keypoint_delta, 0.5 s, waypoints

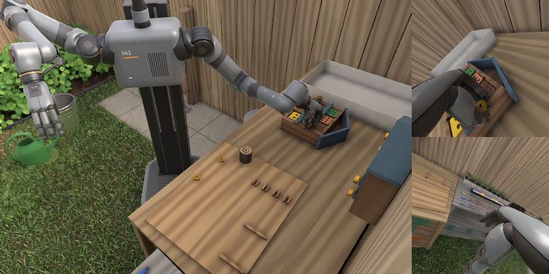R -518 592 729, 1 100 0, 37 -1 -93, 96, tips 17 -13 122, 29 106 123, 6 107 125, -18 107 121. L 405 845 960, 0 100 -1, -85 -1 -52, 33, tips 17 -22 123, 26 -71 125, 6 -71 124, -13 -40 66. Base. Camera 946, -4 68 73, 100 5 0

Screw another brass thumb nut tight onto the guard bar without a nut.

R500500499500500501500501501t500500500 L497500501513500507488500492t500492500i500509500m500507500r500500500 B500500500
